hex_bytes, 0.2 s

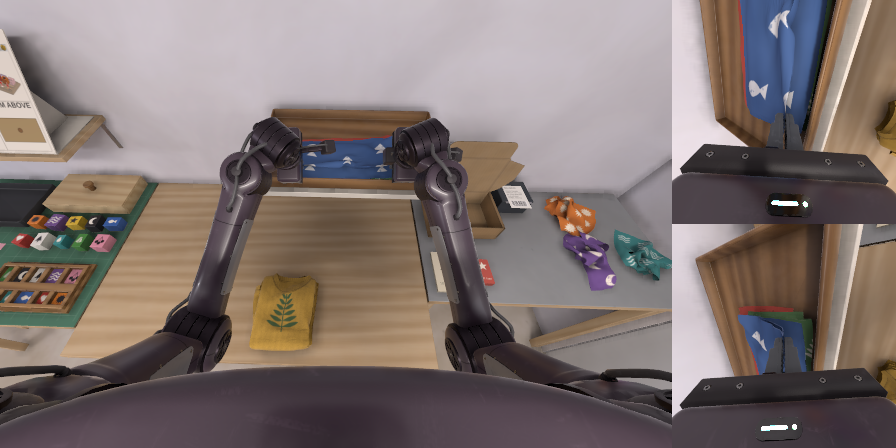R 148 450 498, -1 78 62, 1 62 -78, 2. L -94 451 497, 5 79 62, 0 62 -79, 2. Base. Head 0 55. Camera 1644, 0 82 57, 100 0 0

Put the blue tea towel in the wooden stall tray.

800800800800800800D7D8028067FB800800800D7A800800800800800
